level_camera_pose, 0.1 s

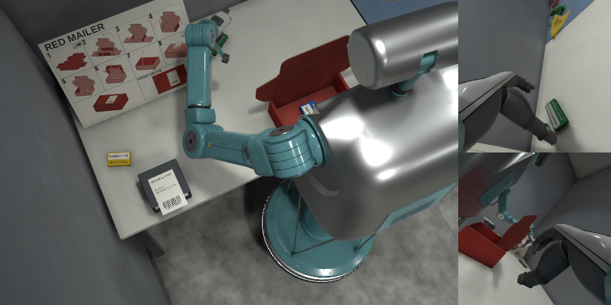R 497 1204 783, -76 64 -11, -64 -77 -10, 68, tips 15 5 124, 21 88 125, 4 88 125. L -33 1221 834, -10 97 22, -48 14 -86, 96, tips 15 12 123, 21 -105 125, 4 -106 125. Base. Camera 2122, 0 94 34, 100 0 0
R624801446424564489436423490068t500500500i500500500m500500500 L492805458490597522452514414096t500500500i500500500m500500500 B500500500

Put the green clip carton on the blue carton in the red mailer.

Rt500499500 L490810466485598514450505414096i500499500
